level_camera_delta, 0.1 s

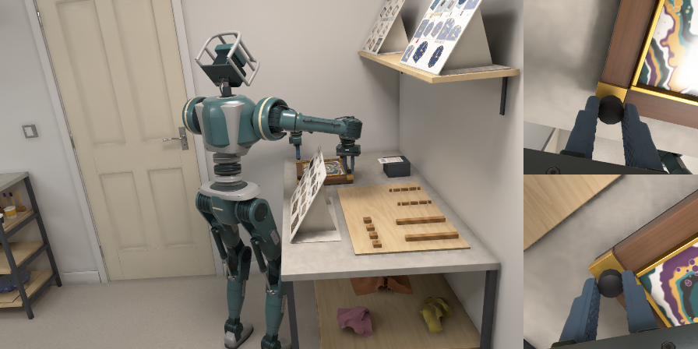R 363 693 1945, 0 100 0, -90 0 43, 23. L 136 694 2259, 0 100 0, -4 0 -100, 23. Base. Camera 770, -3 33 94, 99 11 0

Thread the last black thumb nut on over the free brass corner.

R500504500500501500490 L500505500500501500490
